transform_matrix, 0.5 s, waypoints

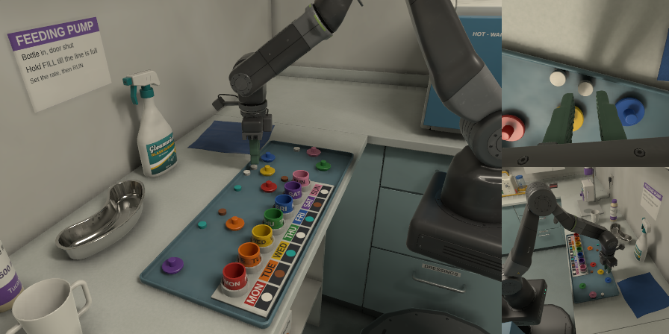R 564 128 920, 0 0 -100, 48 -88 0, 22. Camera 72 831 1371, 51 -71 -49, -83 -56 -5
matrix: 0.878 0.478 0.002 0.564 0.478 -0.878 0.002 0.128 0.003 -0.001 -1.000 0.920; gripper: 0.022

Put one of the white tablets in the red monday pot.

matrix: 0.878 0.478 0.002 0.564 0.478 -0.878 0.002 0.128 0.003 -0.001 -1.000 0.901
